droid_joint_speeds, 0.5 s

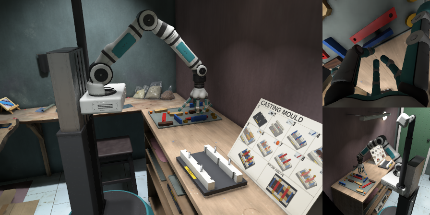R joints -12 40 99 0 42 85, 601 114 79, -1 -1 -100, 29 -96 1, 22, tips 0 -19 147, 109 -35 132, 11 16 146, -11 15 147, -112 -36 130. Torso joints 713. Base. Camera 295 -1234 584, 6 94 -33, 100 -7 -3

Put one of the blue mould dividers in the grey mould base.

[-0.07, 0.10, -0.07, -0.01, -0.04, 0.15, 0.86, 0.000, 0.000, 0.000, 0.000, 0.000, 0.000, 0.000, 0.000, 0.000, 0.000, 0.000, 0.000, 0.000, 0.000, 0.000, 0.000, 0.000, 0.000, 0.000]
